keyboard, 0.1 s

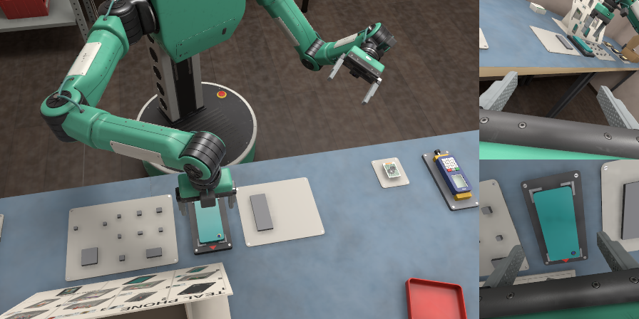R -61 847 449, -1 100 0, 98 1 18, 100. L 328 841 831, -52 19 -83, -83 -34 45, 110. Base. Camera 1755, 1 82 57, 100 -2 0

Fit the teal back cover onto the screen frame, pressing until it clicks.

R> r14
